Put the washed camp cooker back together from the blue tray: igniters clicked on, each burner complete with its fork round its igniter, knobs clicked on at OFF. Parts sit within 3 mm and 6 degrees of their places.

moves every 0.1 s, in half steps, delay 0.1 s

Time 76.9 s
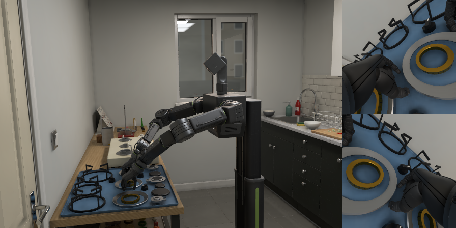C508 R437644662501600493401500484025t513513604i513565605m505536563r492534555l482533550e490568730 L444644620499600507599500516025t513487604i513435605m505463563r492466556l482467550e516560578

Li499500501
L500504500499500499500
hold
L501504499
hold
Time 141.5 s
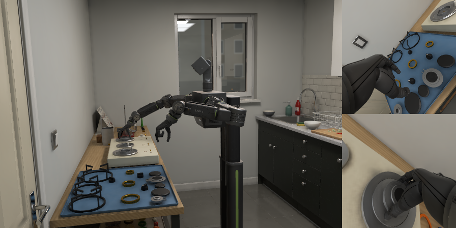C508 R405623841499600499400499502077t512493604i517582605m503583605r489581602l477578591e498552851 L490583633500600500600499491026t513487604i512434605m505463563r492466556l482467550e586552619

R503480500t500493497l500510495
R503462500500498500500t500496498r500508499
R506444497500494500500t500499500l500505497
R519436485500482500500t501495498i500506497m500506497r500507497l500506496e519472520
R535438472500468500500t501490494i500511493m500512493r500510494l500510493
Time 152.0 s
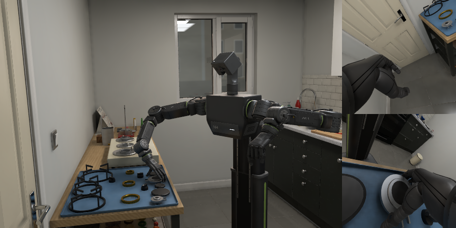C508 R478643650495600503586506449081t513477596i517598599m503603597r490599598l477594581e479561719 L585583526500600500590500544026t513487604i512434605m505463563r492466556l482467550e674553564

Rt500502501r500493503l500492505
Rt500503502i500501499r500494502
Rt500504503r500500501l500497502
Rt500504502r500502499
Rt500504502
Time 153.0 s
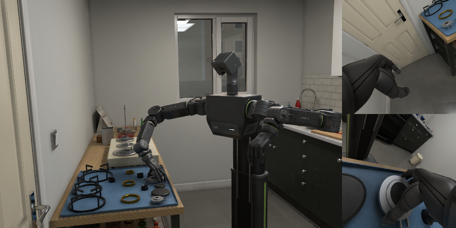C508 R478643651495600503586506449081t513486602i518599598m503603597r489594600l477582589e479561719 L585583526500600500590500544026t513487604i512434605m505463563r492466556l482467550e674553564

Rt500509503i500497502m500498501l500513492
Rt500519504i500492504m500495502r500502499
Rt500530503i500487504m500492502r500499500
Rt501529502i499487504r500497501
Ri499485505m500494502r501493502l499500500
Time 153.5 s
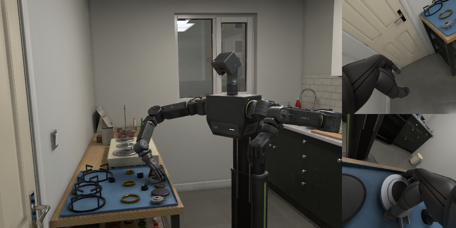C508 R478643651495600503586506449081t513494604i518598599m503599598r489597599l477593582e479561719 L585583526500600500590500544026t513487604i512434605m505463563r492466556l482467550e674553564

Ri499484505
Rt500525502
Rr501495502
Rl500501499
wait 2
R501486501
R500470503500502500500
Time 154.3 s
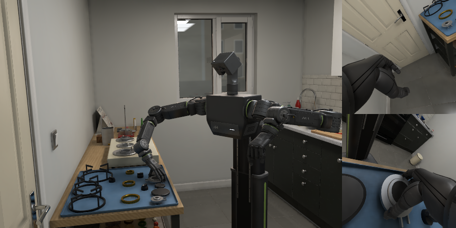C508 R478643650495600503586506449081t513494604i518597599m503599599r489596599l477590584e479561719 L585583526500600500590500544026t513487604i512434605m505463563r492466556l482467550e674553564

R498446504500510500500i499486505r501494502
R496426510499520499500
R491412522499532499500
R482408536497540500500
R474416548497546500500
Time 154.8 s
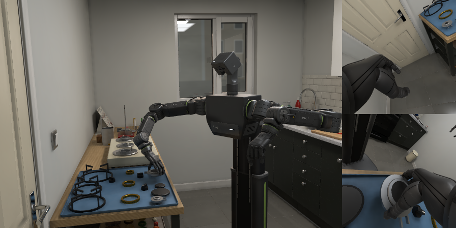C508 R477631652495600503579505439081t513494604i518597600m503598599r489595599l477590584e480556725 L584583526500600500590499544026t513487604i512434605m505463563r492466556l482467550e674553564

R468430559499548499500
R465444564497550497500
R460454569497550497500
R460464569499550499500t499527502m501496501
R460470569499550499500
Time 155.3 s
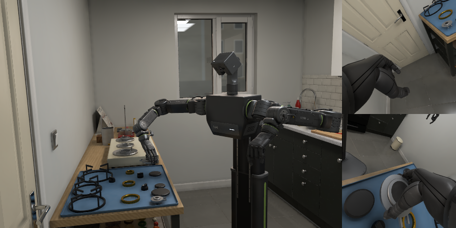C508 R470618664497600502554503416081t513494604i518597600m503598599r489595599l477591584e488551742 L584583526500600500590499544026t513487604i512434605m505463563r492466556l482467550e674552564

R463476569499550499500
R463480569499550499500
R463484566500550500500
R463486566500550500500
R463488566500550500500
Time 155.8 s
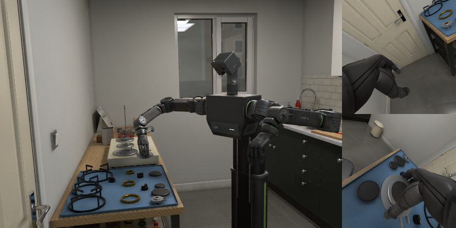C508 R462614678499600502521502402081t513494604i518597600m504598599r489595599l476591583e498549754 L584583526500600500590500544026t513487604i512434605m505463563r492466556l482467550e674552563

R463490566500550500500
R465492564500550500500e540500533 Le497500500
R465492564500550500500
R466494563500550500500
R466496563500550500500
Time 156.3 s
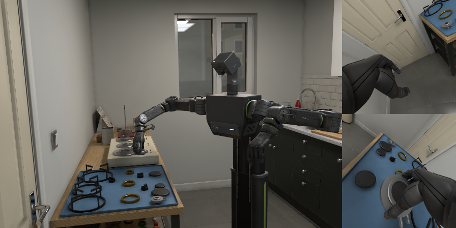C508 R454612691501600502485502401081t513494604i518597600m504598599r489595599l476592583e506548761 L584583526500600500590500544026t513487604i512434605m505463563r492466556l482467550e673553563

R465496564500550500500t499527502r502493502
R465496564500550500500
R463496566501550499500
R463498566501550499500
R463498566501550499500
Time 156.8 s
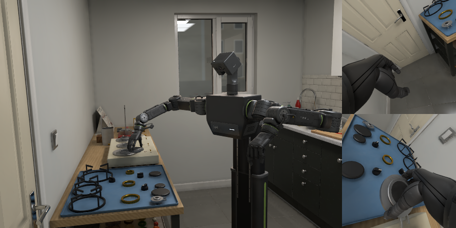C508 R446612704502600502451503413081t513494604i518597600m504598599r490595599l476592583e512547765 L584583526500600500590500544026t513487604i512434605m505463563r492466556l482467550e673553563

R463498569500550500500
R462498570501550499500
R460496571503550500500e511500509
R460496574503550500500
R459496576503550500500
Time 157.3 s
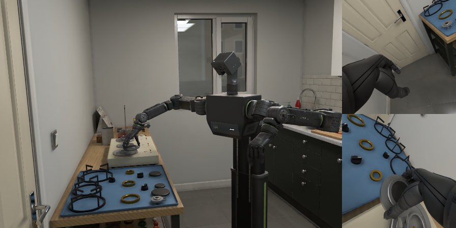C508 R438612718504600501424504435081t513494604i518597600m504598599r490595599l476592583e515546767 L584583526501600500590500544026t513487604i512434605m505463563r492466556l482467550e673552563

R457498577503550500500
R456498578503548500500
R459498576503544500500
R460498571503540500500
R465500564503534500500
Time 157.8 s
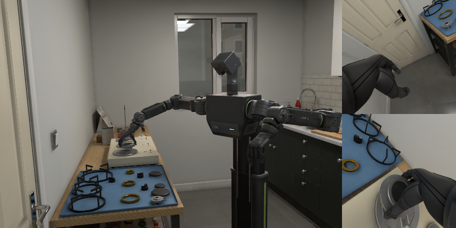C508 R429613734506600501407506465081t513494604i518597600m504598599r490595599l476592583e515546766 L584583526501600500590499544026t513487604i512434605m505463563r492466556l482467550e673552563

R469502555503528500500
R478508541503520500500
R488512528501514501500
R495510515
R498504507500504500500
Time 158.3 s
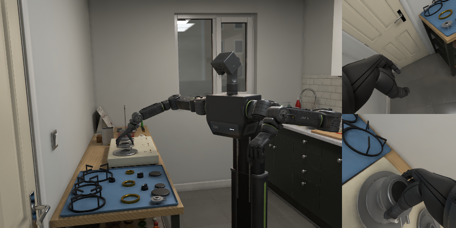C508 R423614743506600501402506481081t513494604i518597600m504598599r490595599l476592583e512546765 L584583526501600500590499544026t513487604i512434605m505463563r492466556l482467550e673552563

hold
R503496500
hold
Rt500526502i498486504m500496501
R503498500501500501500
R501502499
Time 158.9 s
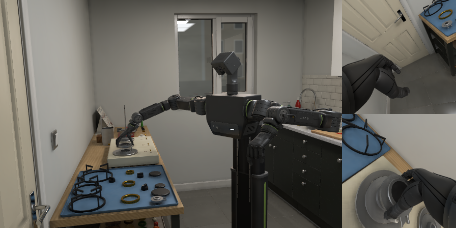C508 R423615743507600501402507482081t513494604i518597600m504598599r490595599l476592583e511546764 L584583526501600500590499544026t513487604i512434605m505463563r492466556l482467550e673552563

R501506499
R503508497500500503500
R501510499
R503510500
R503510500
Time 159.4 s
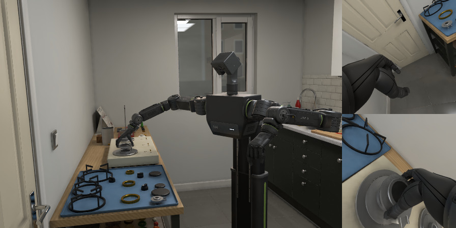C508 R423617743505600502402506482081t513494604i518597599m503598599r490595599l476592583e511546764 L584583526501600500590499544026t513487604i512434605m505463563r492466556l482467550e673552563

R503510500
R503512500
R503512500
R503512500
R503510500
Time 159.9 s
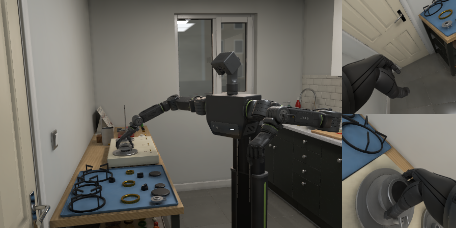C508 R423620743505600501402505482081t513494604i518597599m503598599r490595599l476592583e510546764 L584583526501600500590499544026t513487604i512434605m505463563r492466556l482467550e673552563

R503510500
R503510500
R503510500
R501510501
R501508501r501492503
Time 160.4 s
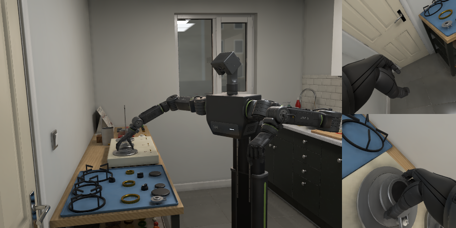C508 R423623743505600501402505482081t513494604i518597599m503598599r490595599l476592583e509547763 L584583526501600500590499544026t513487604i512434605m505463563r492466556l482467550e673552563

hold
hold
Rr502493502
hold
hold
R501498501
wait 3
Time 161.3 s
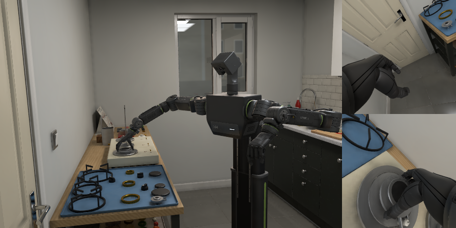C508 R422623743505600502402505482081t513494604i518597599m503598599r489595600l476592583e509547763 L584583526501600500590499544026t513487604i512434605m505463563r492466556l482467550e673552563

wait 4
Rt500518502i499491503m500498500r501495502
R503500500t500505501i500497501m500499500r500499501l500501500
R503502500t500499500i500501500m500501500r500501500
Rt500499499i500501499m500502499r500501499l500501499
Rt500499499i500502498m500502498r500502498l500502498
Rt498498499i500502498m500503498r500503498l500503498
Rt499493497i500507495m500507495r500508494l500507494
Rt499483490i500510492m500509494r501509494l498511488
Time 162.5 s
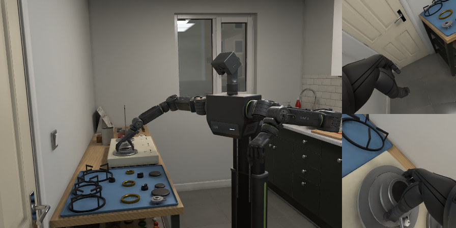C508 R422624743505600502402505482081t513491603i518599597m503601597r489598598l476594581e508547762 L584583526501600500590500544026t513487604i512434605m505463563r492466556l482467550e673552563

Rt499483490i500507495r501508493
Rm500503498r500506495l498506493
Rt501494495i500501500l499503497
Rt501497497m500500501
hold
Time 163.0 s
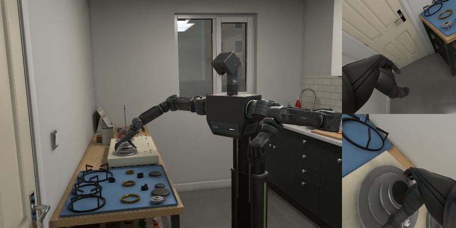C508 R422624743505600502402505482081t511472592i518608591m503609591r489608590l475603572e508547762 L584583526501600500590499544026t513487604i512434605m505463563r492466556l482467550e673552563

Rt501499499
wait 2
R503496500
R503490500
R503480500
R503458500
R503438492t500499499r500501499
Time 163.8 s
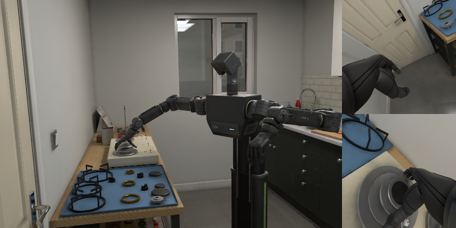C508 R423623743505600502402505482081t513471591i518608591m503609592r489609589l474604571e509546763 L584583526501600500590499544026t513487604i512434605m505463563r492466556l482467550e673552563

R511430459500498500500
R519438421500496500500
R525458387500494500500
R528476368500494500500
R530490358500492500500
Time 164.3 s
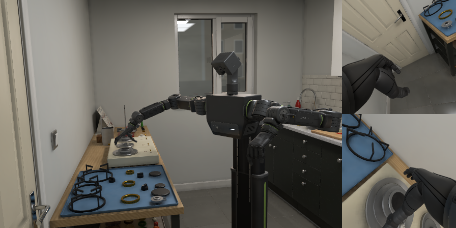C508 R425611733505600502402505481081t513470590i518608591m503609592r489610588l474604571e511545764 L584583526501600500590500544026t513487604i512434605m505463563r492466556l482467550e673552563

R531496356500492500500
R531498356499492499500
R531498356497492500500
R530498358497490500500
R530498358499490501500
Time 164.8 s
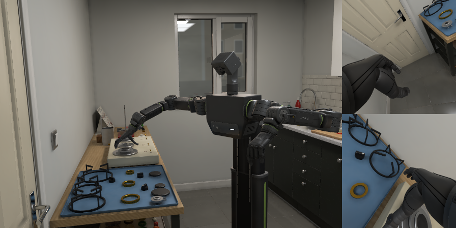C508 R430610704505600502403506476081t513470590i518608591m503609592r489610588l474604571e504546759 L584583526501600500590499544026t513487604i512434605m505463563r492466556l482467550e673552563

R530498358500490500500
R533500358500490500500
R531500356500490500500e435520421
R533500358500490500500e438514415
R530498358499490501500
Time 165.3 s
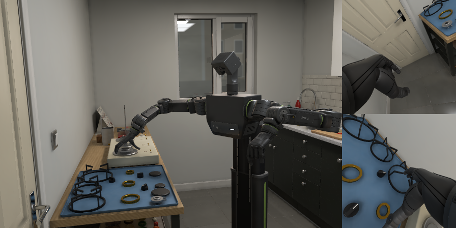C508 R436610674505600503405506469081t513470590i518608591m503609592r489610588l474604571e492551746 L584583526501600500590499544026t513487604i512434605m505463563r492466556l482467550e673552563

R531498359499490501500
R530498358497490500500
R533498358499490499500
R530500358499490499500e461512382
R531502359500490500500
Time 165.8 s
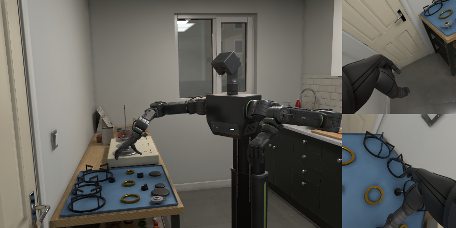C508 R442610645505600502407506463081t513470590i518608591m503609592r489610588l474604571e480554726 L584583526501600500590500544026t513487604i512434605m505463563r492466556l482467550e674552564

R531506359499490501500
R531512359499490501500t500500501r500500501
R530522361499492501500
R528534365499492501500e506520367
R528552373499492501500
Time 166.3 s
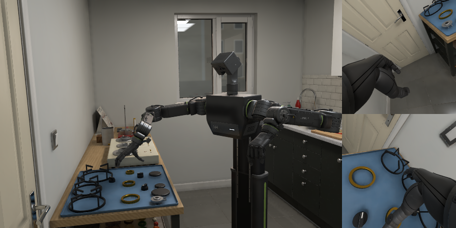C508 R448612615505600503410506456081t513470590i518608591m503609592r489610589l474604571e476557700 L585583526501600500590500544026t513487604i512434605m505463563r492466556l482467550e674553564

R525568387
R520580414499494501500
R514582442t500500499r500500499
R508572470499496501500
R503554489
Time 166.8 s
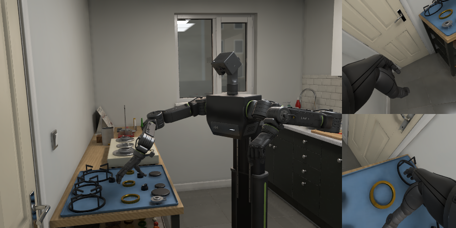C508 R453626593505600503412506453081t513470591i518608591m503609592r489610589l474604571e480564678 L585584526500600500590500544026t513487604i512434605m505463563r492466556l482467550e674553564

R500532500
hold
hold
R500500503
hold
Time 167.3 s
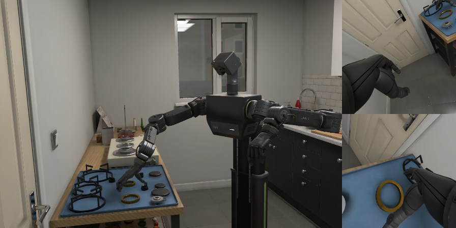C508 R453633591504600503413505452081t513470590i518608591m503609592r489610588l474604571e482568675 L585583526500600500590500544026t513487604i512434605m505463563r492466556l482467550e674553564

hold
R500508503
R500520506499500499500
R500538506
R500554506
R501556504
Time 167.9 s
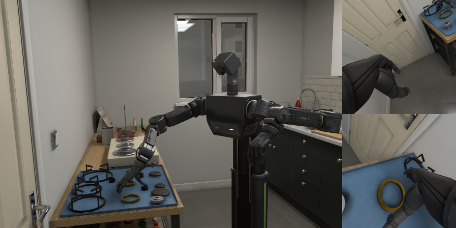C508 R453637591505600503413506452081t513470590i518608591m503609592r489610588l474604571e483570675 L585583526500600500590500544026t513487604i512434605m505463563r492466556l482467550e674553564

R500548503
R500532503e510510490
R500516503
hold
Rt500500501i500499501m500499501
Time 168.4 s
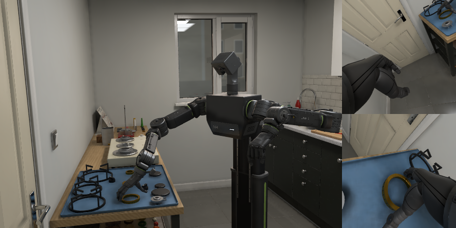C508 R453645592505600503413506451081t513470590i518608591m503609592r489610588l474604571e485574673 L585583526500600500590500544026t513487604i512434605m505463563r492466556l482467550e674553564

Rt500505505i500495504m500494504r500495504l501496504
hold
Ri500494504m500494504l501497504
Ri500494504m500495504r500496504l501498502
Rm500496504r500496503l501498502
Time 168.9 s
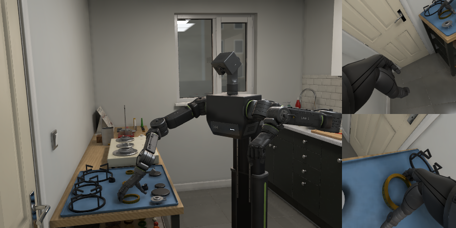C508 R453645591505600502413506452081t513474595i518603596m503603597r489605592l475601575e485573673 L585583526500600500590500544026t513487604i512434605m505463563r492466556l482467550e674552564

Rt500502501i500496503m500501500r500495504l501497503
Rt500503502i500496503m500502498r500494504l500497503
Rt500504503i500501500r500495503l500497503
Rt500504503r500494503l500496504
Rt500504502r500495503l500496504
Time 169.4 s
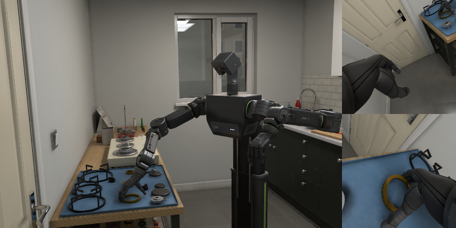C508 R453645591505600502413505451081t513478597i518599599m503603597r489598598l476597579e485573673 L585583526500600500590500544026t513487604i512434605m505463563r492466556l482467550e674552564

Rt500504502r500496503l500495504
Rr500501499
Rt500503501l500494504
Rt500502501l500494504
Rt500502501
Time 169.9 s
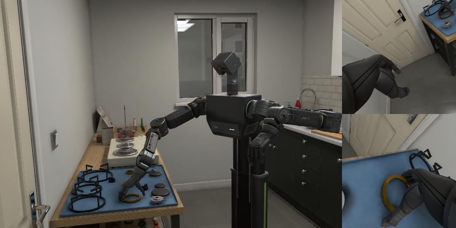C508 R453645592505600502413506452081t513483600i518601598m503603597r489596598l476589585e485573673 L585583526500600500590500544026t513487604i512434605m505463563r492466556l482467550e674552564

Rr500501500
Rt500502501r500501500l501498501
Rt500502501l501497502
Rt500502501
Rt500502501l500497502
Rl500496502
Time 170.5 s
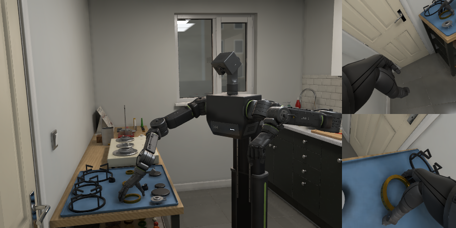C508 R453645592505600502413506452081t513486601i518601598m503603597r489598598l477583588e485573673 L585583526500600500590500544026t513487604i512434605m505463563r492466556l482467550e674552564

Rt500503502l500496502
hold
Rt500503501l500496502
Rt500505501l500496501
Rt500504501l500496501
Rt500501501l500494501
